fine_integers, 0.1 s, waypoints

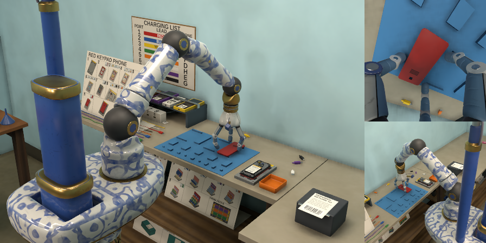R 583 -61 28, 0 0 -100, 0 100 0, 84, tips 0 -50 147, 43 25 147, -44 25 147. Base. Camera -786 -1014 838, 69 61 -39, 66 -75 0
58335,-6142,2830,55,-31380,-46,8418,0,-5022,14693,4339,2475,14687,-4358,2469,14674,0,0,0

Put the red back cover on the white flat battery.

58289,-6100,1843,64,-31391,-38,8361,0,-5050,14715,4374,2489,14689,-4391,2481,14675,55,-19,-7
